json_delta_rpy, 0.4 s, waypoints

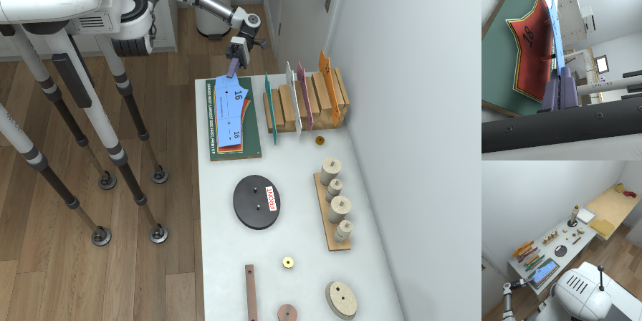R 518 29 68, -40 -90 -16, -18 -9 98, 1. Base. Camera 463 -881 1010, 5 52 -85, 100 -9 1

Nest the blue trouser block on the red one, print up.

{"arm": {"position": {"x": -1.7, "y": -0.2, "z": -9.1}, "rotation": {"roll": 0.2, "pitch": 0.0, "yaw": 0.1}, "grip": 0.00}, "base": {"forward": -0.8, "left": -0.8, "turn_left": 0.0}}
